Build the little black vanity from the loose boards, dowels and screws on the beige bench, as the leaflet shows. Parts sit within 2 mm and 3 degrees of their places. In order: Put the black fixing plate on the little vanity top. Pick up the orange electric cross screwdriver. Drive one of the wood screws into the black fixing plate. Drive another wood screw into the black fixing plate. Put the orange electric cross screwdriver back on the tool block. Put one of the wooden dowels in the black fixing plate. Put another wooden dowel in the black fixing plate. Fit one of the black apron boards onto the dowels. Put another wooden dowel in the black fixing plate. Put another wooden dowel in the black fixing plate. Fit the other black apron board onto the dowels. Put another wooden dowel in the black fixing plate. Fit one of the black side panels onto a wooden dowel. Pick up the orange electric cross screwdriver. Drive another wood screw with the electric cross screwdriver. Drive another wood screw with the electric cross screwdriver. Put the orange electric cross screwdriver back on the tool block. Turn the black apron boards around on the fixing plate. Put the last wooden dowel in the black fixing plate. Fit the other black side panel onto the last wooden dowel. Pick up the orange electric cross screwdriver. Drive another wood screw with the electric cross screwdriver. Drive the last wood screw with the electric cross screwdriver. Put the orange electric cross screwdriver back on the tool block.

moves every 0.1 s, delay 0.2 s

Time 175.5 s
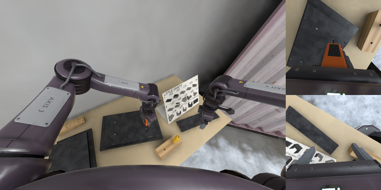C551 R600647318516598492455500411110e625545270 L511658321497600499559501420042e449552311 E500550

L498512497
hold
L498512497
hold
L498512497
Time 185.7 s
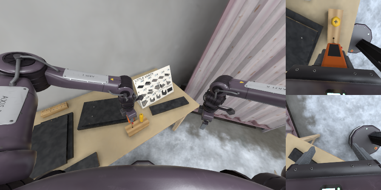C551 R600647317516598492455500411110e625545268 L483649322498600498552500414042e421545305 E500550

L499509499
L499510499
L499513499
L499516499
L499519498
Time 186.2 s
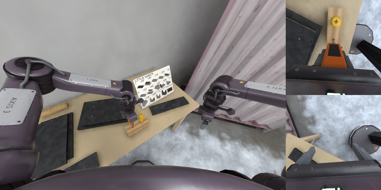C551 R600647317516598492455500411110e625545268 L483655322497600499552500415042e423549306 E500550

L499520499
L499518499
L499515499500500500528
L499509499
L499504499
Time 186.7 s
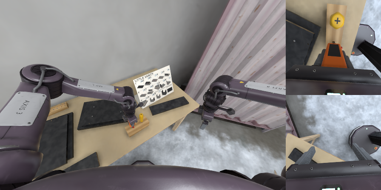C551 R600647317516598492455500411110e625545268 L483666322497600499552500415042e425555307 E500550

hold
L499500498
hold
hold
hold
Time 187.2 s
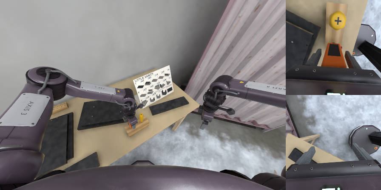C551 R600647317516598492455500411110e625545269 L483669322497600499552500415070e426557308 E500550

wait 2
L499493499
L499484499
L499474499e497482499
L498466499
L497460499
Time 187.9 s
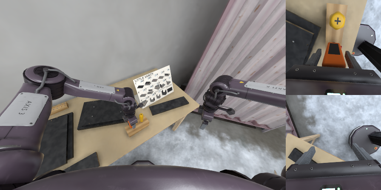C551 R600647317516598492455500411110e625545268 L483666322497600499552500415070e425555307 E500550

L493459499
L484461500500498500500
L474465502500497500500
L463473503500496499500
L455480503500495499500
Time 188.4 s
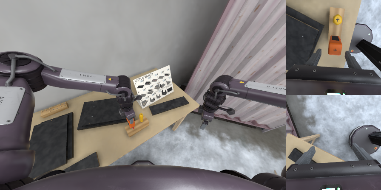C551 R600647317516598492455500411110e625545268 L479645322497600499553501415070e418542304 E500550

L451487503500494500500
L450493504500494500500e470496475
L449499504500494500500
L450503504500495500500
L455513504500495500500
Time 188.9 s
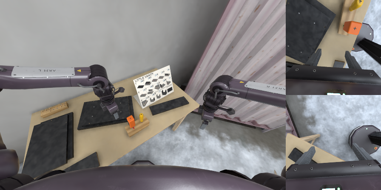C551 R600647317516598492455500411110e626545269 L456636325499600499561500421070e399537291 E500550

L461523503500495501500
L468533502500496501500
L474540502501497500500e495522498
L477542502501498500500e496527499
L479539501501498500500e497526499
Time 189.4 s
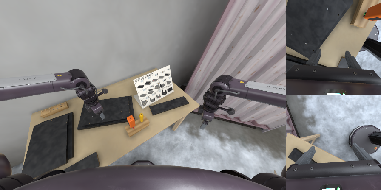C551 R600647317516598492455500411110e626545269 L433645328499600498568500427070e388543281 E500550

L484529500501498500500
L490518499
L496508499500499500500
hold
L500499500
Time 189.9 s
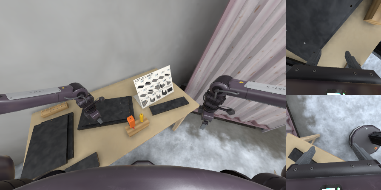C551 R600647317516598492455500411110e626545269 L423664328499600499571500429070e386554279 E500550

hold
L500499499
B504505500
B511514500
B519524500
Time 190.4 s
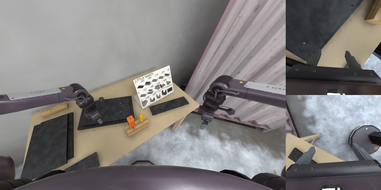C551 R600647317516598492455500411110e626545269 L423665329499600499571500430070e386555280 E500550

B526533500
B532540500
B536545500
B538548501
B539549501
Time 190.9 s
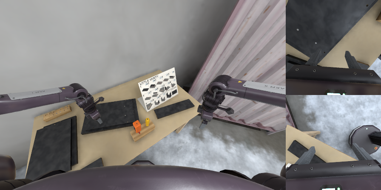C551 R599648318516598492455500411110e624545270 L422665329499600499571500430070e385555281 E500550

B538548500
B536544500
B532539500
B526533501
B519525500
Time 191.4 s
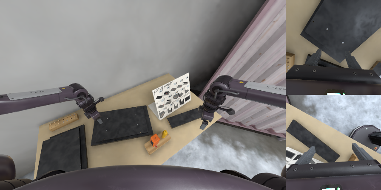C551 R600647317516598492455500411110e627545268 L424665328499600499571500430070e387554279 E500550

B512515500
B505506500
hold
hold
hold
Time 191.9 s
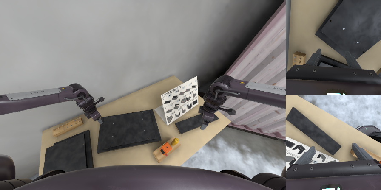C551 R601647316516598492455500411110e628545267 L424665328499600499571500430070e388554278 E500550

hold
hold
hold
hold
hold
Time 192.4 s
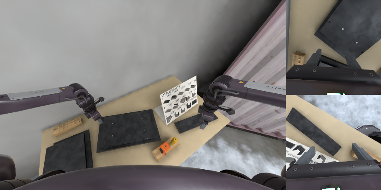C551 R600647317516598492455500411110e626545269 L423665329499600499571500430070e386555280 E500550

hold
L492502500500499500460
L482505501500498500460
L470509502500497500460
L460513503501495500500e494510490
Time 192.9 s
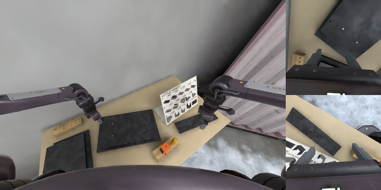C551 R600647317516598492455500411110e626545269 L422665329499600499572500430070e386555279 E500550

L453515503501494499460e493512488
L449515502500494500472e496510492
L449515503500494500500e500507499
L450515504501494500500e502507503
L451515505501494500500e505508505
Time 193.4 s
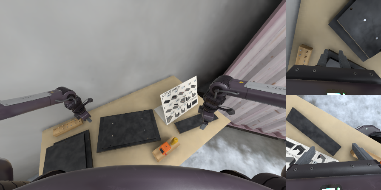C551 R600647317516598492455500411110e626545269 L400672331499600499578500437030e383559274 E500550

L451515504501494500500
L453514503501495500500
L457513503501495501500
L468509503501496501500
L480505501500498500500
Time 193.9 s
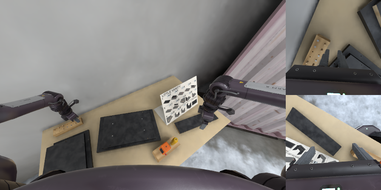C551 R600647317516598492455500411110e626545269 L372682334500600500584499446023e385564276 E500550

L490502500500499500500
hold
hold
hold
hold
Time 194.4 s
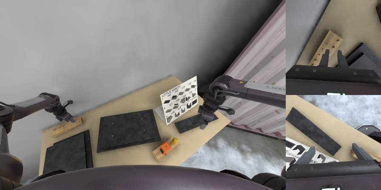C551 R600647317516598492455500411110e626545269 L362685335500600500587500450023e388569280 E500550

hold
L502498499
hold
hold
L501499498
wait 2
L501503499
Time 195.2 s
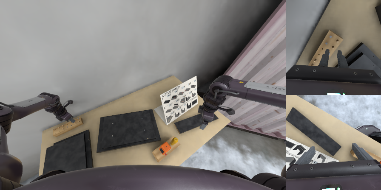C551 R600647317516598492455500411110e626545269 L362685335500600500587500450023e388569280 E500550

L501508498
L500515498
L499519498
L501518498
L501514498
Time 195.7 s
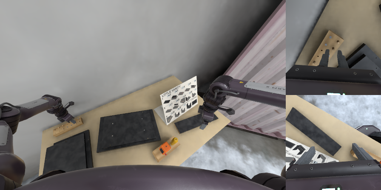C551 R600647317516598492455500411110e626545269 L362690335500600500587500450023e390572281 E500550

L501509499
L500505498
hold
hold
L501499499500500500477
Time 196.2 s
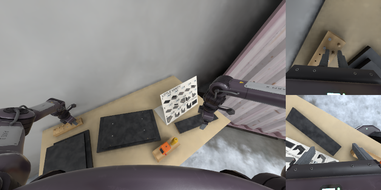C551 R600647317516598492455500411110e626545269 L362696334500600500587500450023e394579283 E500550

hold
hold
hold
hold
hold
hold
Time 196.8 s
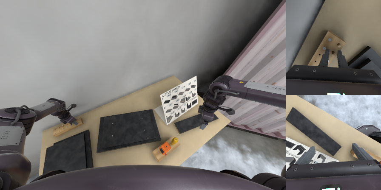C551 R600647317516598492455500411110e626545269 L362697335500600500587500450023e395579283 E500550

hold
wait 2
L500496499
L500493499
L500489498501500501500
L501485498
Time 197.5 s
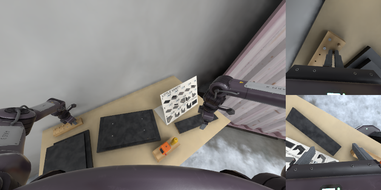C551 R600647317516598492455500411110e626545269 L362696335500600500587500450006e395579283 E500550

L501481498
L501480499
L501483499
L501488499
L501493498
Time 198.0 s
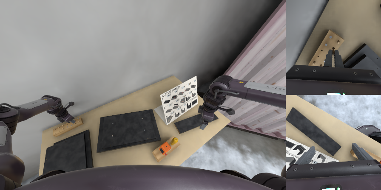C551 R600647317516598492455500411110e626545269 L362688335499600501587501450006e389571280 E500550

hold
L500499499
hold
L502499499
L507498498
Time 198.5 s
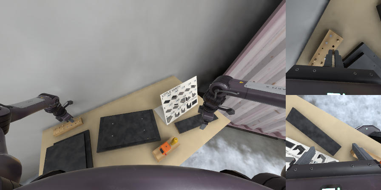C551 R600647317516598492455500411110e626545269 L362685335499600501587501450006e388569279 E500550

L515496496
L527496493
L538496491
L547497489500499499500
L551498489
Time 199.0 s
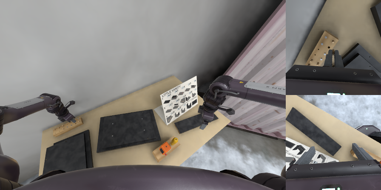C551 R600647317516598492455500411110e626545269 L368684333499600501586501450006e385566276 E500550

L551500489
L552500489e502498504
L552500489
L551499489
L551499489
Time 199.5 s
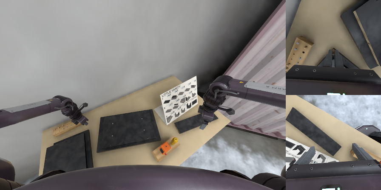C551 R600647317516598492455500411110e626545269 L396684328500600501587500451006e383564273 E500550

L552499489
L552500489
L551500489499500500500e516506521
L550499489e518507522
L551499489e520508522
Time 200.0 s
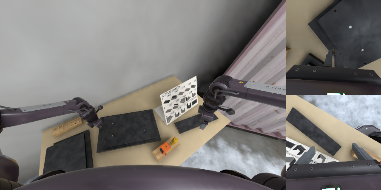C551 R600648317516598492455500411110e626545269 L424684322500600501587500450006e386567278 E500550

L551500488
L551500489
L551500489
L550499489
L550499489
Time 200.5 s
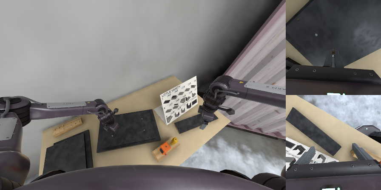C551 R600648317516598492455500411110e626545269 L452684316500600500587500450006e397571289 E500550

L550499489
L551500489e540510519
L551500489
L550499489
L549499489
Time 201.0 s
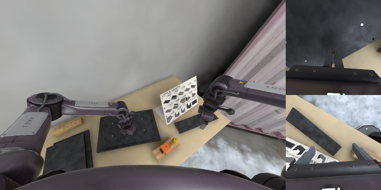C551 R600648317516598492455500411110e626545269 L481684310500600500587500451006e416578300 E500550

L547499490500500499500
L543499490
L532499492
L520499495
L509500497
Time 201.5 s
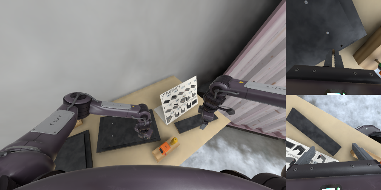C551 R600647317516598492455500411110e625545269 L507684304500600500587500451006e439584304 E500550

hold
hold
hold
hold
hold
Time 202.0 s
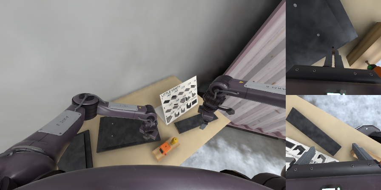C551 R600647317516598492455500411110e625545269 L513684303501600500587499451006e445585304 E500550

L499499500
L498499500
hold
hold
hold
L499502499
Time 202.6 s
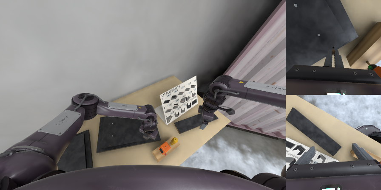C551 R600647317516598492455500411110e625545269 L513684303501600500587499451006e444585304 E500550

L499505498
L498508498
L498510499500501500500
L498509499
L499506498
L499503499
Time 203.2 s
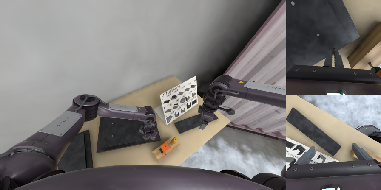C551 R600647317516598492455500411110e625545269 L512687303500600500587500450006e445587303 E500550

hold
hold
hold
L499500499
L499501499
L499502498
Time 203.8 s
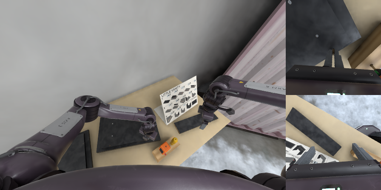C551 R600647317516598492455500411110e625545269 L512689303500600500586499450006e445587303 E500550

L499502499
L499502499
L500502499
hold
hold
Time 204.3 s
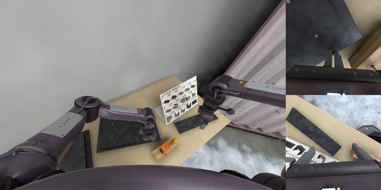C551 R600647317516598492455500411110e625545269 L512691303501600500586499450006e445588303 E500550

L499502499
L499503499
L498505499
L498507499500499500511
L498507499
L498507499
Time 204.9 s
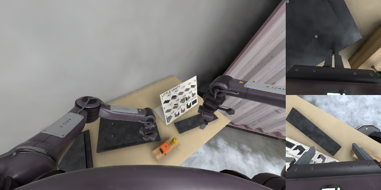C551 R600647317516598492455500411110e625545269 L512691303500600500586499450006e446588303 E500550

hold
hold
hold
hold
L500497499
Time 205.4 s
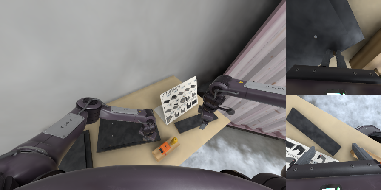C551 R600648317516598492455500411110e625545269 L512694303500600499587500451017e446589302 E500550

L499495499
L499489499
L499484500501500500483
L499485500
L499491499
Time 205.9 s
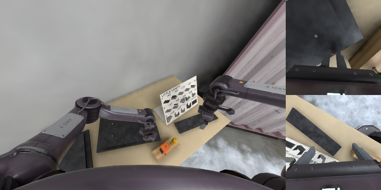C551 R600647317516598492455500411110e625545269 L512691303500600499587499451017e446588302 E500550

hold
L499501499
L499505499
L499508499
L499509499
